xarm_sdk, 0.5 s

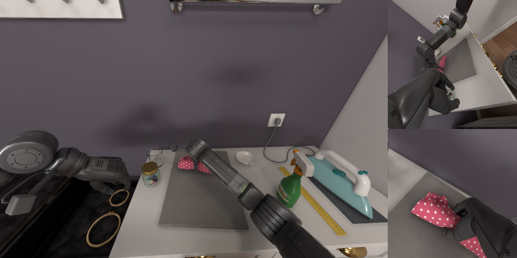R 620 9 241, 0 0 -100, 99 -14 0, 24, tips 18 26 126, 21 67 127, 3 64 127, -13 63 122, -29 73 110. L 368 251 383, 16 6 -99, -35 94 0, 13, tips 14 -27 124, 15 -66 125, 6 -43 74, -10 -40 66, -22 -39 59. Base. Camera 121 6 744, 87 4 -49, 4 -100 0
right.set_servo_cartesian([620.4, 9.0, 240.7, -179.8, 0.0, 81.7])
right.set_gripper_position(217)
right.move_thumb(18.1, 26.2, 125.8)
right.move_index(21.4, 67.3, 126.9)
right.move_middle(3.5, 64.1, 126.8)
right.move_ring(-12.9, 63.2, 121.7)
right.move_little(-28.9, 73.4, 110.4)
left.set_servo_cartesian([368.1, 250.9, 383.2, 180.0, 9.9, -159.8])
left.set_gripper_position(112)
left.move_thumb(14.4, -27.2, 124.2)
left.move_index(15.2, -66.4, 125.1)
left.move_middle(6.2, -43.3, 74.2)
left.move_ring(-9.6, -40.2, 65.9)
left.move_little(-21.6, -39.1, 59.5)
base.move(0.0, 0.0, 0.0)

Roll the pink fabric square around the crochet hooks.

right.set_servo_cartesian([620.4, 9.0, 240.5, -179.9, 0.0, 81.7])
right.set_gripper_position(77)
right.move_thumb(18.1, 33.0, 124.8)
right.move_index(21.3, 61.0, 125.9)
right.move_middle(4.1, 60.1, 125.4)
right.move_ring(-13.0, 63.6, 121.6)
right.move_little(-29.0, 74.0, 110.4)
left.set_servo_cartesian([368.2, 251.0, 383.4, 180.0, 9.9, -159.8])
left.set_gripper_position(116)
left.move_thumb(14.5, -27.1, 124.3)
left.move_index(14.9, -66.8, 125.0)
left.move_middle(6.1, -43.6, 73.8)
left.move_ring(-9.6, -40.2, 65.2)
left.move_little(-21.4, -39.2, 58.8)
